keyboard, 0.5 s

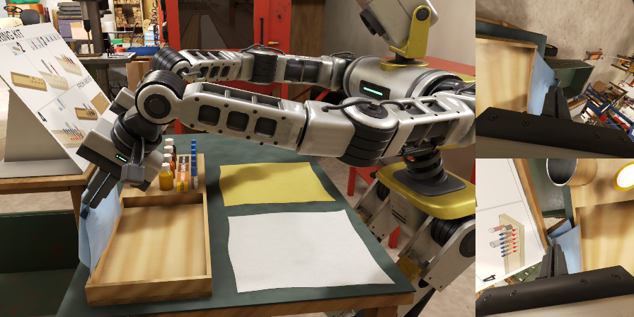R -253 281 740, -58 80 -16, 80 60 9, 2. L -230 281 539, -61 79 11, -80 -60 -9, 2. Base. Camera 453, 0 37 93, 100 1 0

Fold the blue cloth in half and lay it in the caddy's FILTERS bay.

R> d12 f6 w6 x2 L> d11 f6 w5 z2
